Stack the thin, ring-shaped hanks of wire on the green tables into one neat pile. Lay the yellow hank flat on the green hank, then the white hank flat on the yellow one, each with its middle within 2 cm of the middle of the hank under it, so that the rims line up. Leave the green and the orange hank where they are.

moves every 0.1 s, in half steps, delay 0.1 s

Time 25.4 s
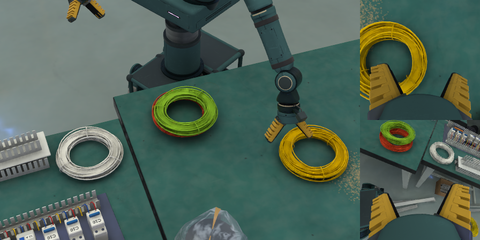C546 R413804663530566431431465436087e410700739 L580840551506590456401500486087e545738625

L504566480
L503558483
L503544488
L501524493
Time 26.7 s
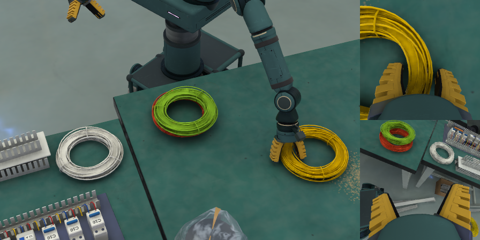C546 R414805663530566431431465436087e410700739 L581855546506590456401500485043e546753621

L500500500500500500490
L500500500500500500490
L500500500500500500490
L500500500500500500490
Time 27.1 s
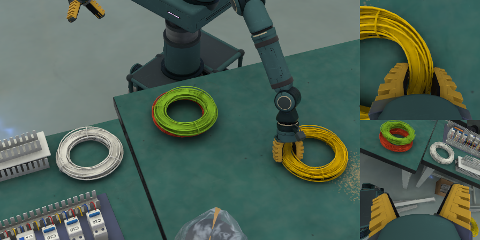C546 R414805663530566431431465436087e410700739 L581855546506590456401499486040e547753621

hold
hold
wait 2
L491482504
L482460509
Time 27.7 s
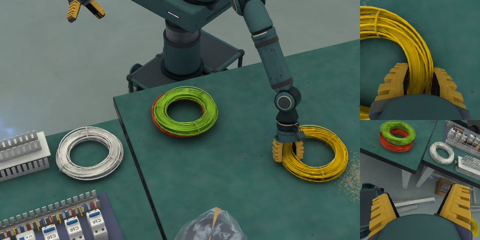C546 R414805663530566431431465436087e410700739 L580854547505590456401499486040e547752621

L469428513501500497500
L457408521501504493500
L439398530501508493500
L429406537499510494500
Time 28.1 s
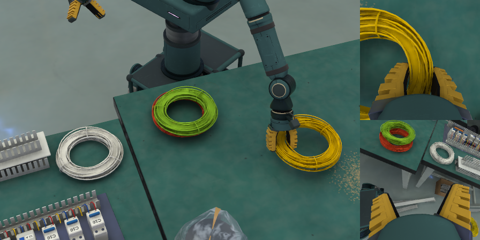C546 R414805663530566431431465436087e410700739 L572840551504590456401498487040e542736625

L415420541500512496500
L407438546502514495500
L398458547502514495500
L398472550499514494500
